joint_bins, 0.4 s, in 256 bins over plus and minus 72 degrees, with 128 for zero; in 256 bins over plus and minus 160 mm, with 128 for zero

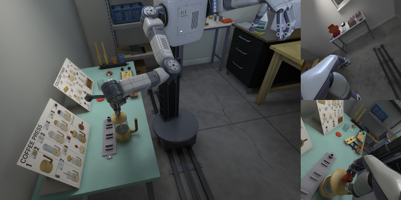R joints 57 4 74 80 -89 -115 108, 339 -560 196, 0 0 -100, -96 28 0, 19, tips 15 30 124, 24 66 125, 6 63 125, -10 43 56, -22 42 51. L joints 105 12 -74 80 66 -97 63, 609 -11 545, 0 0 -100, -100 0 0, 96, tips 15 12 123, 21 -106 124, 4 -106 125, -13 -107 122, -28 -104 102. Torso joints 778. Base. Camera 1015 -647 776, -72 29 -63, 43 90 -8

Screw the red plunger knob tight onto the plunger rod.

131 127 130 129 125 130 127 53 126 105 136 130 140 131 129 140 133 128 128 128 128 128 128 128 128 128 128 128 128 128 255 128 128 128 128 128 128 128 128 128 128 128 128 128 128 128 128 128 128 128
